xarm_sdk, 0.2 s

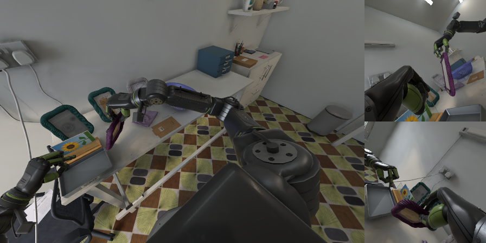R 518 -63 227, 34 30 -89, 64 62 45, 12, tips 15 32 124, 24 59 126, 5 59 125, -10 43 56, -22 41 51. L 526 146 134, 43 -75 -50, -25 43 -87, 0, tips 21 -44 80, 17 -47 124, 6 -44 74, -10 -41 66, -22 -38 60. Base. Camera 85 -50 577, 53 -43 -73, -63 -78 0
right.set_servo_cartesian([517.6, -62.8, 227.0, 153.4, 1.2, 133.7])
right.set_gripper_position(104)
right.move_thumb(14.8, 31.9, 124.2)
right.move_index(23.8, 58.5, 125.7)
right.move_middle(5.0, 58.7, 125.3)
right.move_ring(-10.5, 43.2, 55.6)
right.move_little(-21.9, 41.4, 50.8)
left.set_servo_cartesian([525.7, 146.1, 134.5, -119.7, -0.2, -149.9])
left.set_gripper_position(0)
left.move_thumb(21.1, -44.0, 80.2)
left.move_index(17.5, -46.8, 124.2)
left.move_middle(6.4, -43.8, 74.4)
left.move_ring(-10.2, -40.6, 66.4)
left.move_little(-22.4, -38.3, 59.6)
base.move(0.0, 0.0, 0.0)

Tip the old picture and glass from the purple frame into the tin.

right.set_servo_cartesian([524.0, -50.0, 231.1, 155.7, 0.0, 144.9])
right.set_gripper_position(5)
right.move_thumb(19.6, 59.1, 113.1)
right.move_index(20.7, 42.1, 118.6)
right.move_middle(5.3, 46.1, 118.7)
right.move_ring(-10.7, 43.6, 55.4)
right.move_little(-21.5, 41.3, 50.7)
left.set_servo_cartesian([525.4, 146.2, 134.4, -119.8, -0.1, -149.9])
left.set_gripper_position(3)
left.move_thumb(21.9, -44.6, 81.0)
left.move_index(17.3, -47.9, 124.5)
left.move_middle(6.2, -44.0, 74.5)
left.move_ring(-10.2, -40.6, 66.3)
base.move(0.1, 0.1, 0.0)
